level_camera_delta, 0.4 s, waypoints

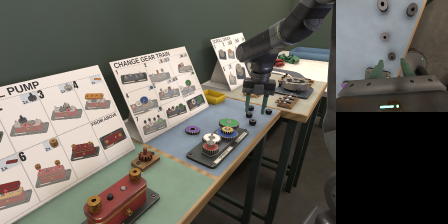R 334 377 830, 0 100 0, 95 0 -33, 47. Camera 442, 0 42 91, 100 1 0

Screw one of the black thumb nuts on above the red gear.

R498546498
